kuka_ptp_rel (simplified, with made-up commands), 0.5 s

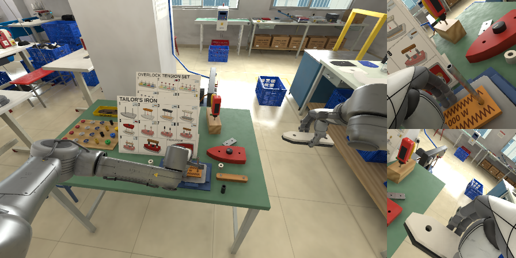R joints 73 83 -81 125 53 -57 73, 630 -327 283, 0 0 -100, 100 0 0, 44, tips 14 20 134, 26 81 136, 7 81 136, -11 46 60. L joints 55 43 -86 110 19 -73 95, 613 108 49, 0 2 -100, -100 -2 0, 52, tips 13 -17 134, 26 -85 135, 7 -85 136, -11 -43 71. Torso joints 826. Base. Head 8 40. Camera 141 10 694, 75 11 -65, 14 -99 0

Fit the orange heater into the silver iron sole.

R: PTP_REL {A1 0.99, A2 -11.89, A3 -0.57, A4 1.56, A5 -5.95, A6 -9.36, A7 10.89}
R: GRIP(29.5)
L: PTP_REL {A1 3.09, A2 2.20, A3 1.92, A4 5.01, A5 4.16, A6 -3.56, A7 -0.73}
L: GRIP(52.4)
SET_torso({t1 -1.2})
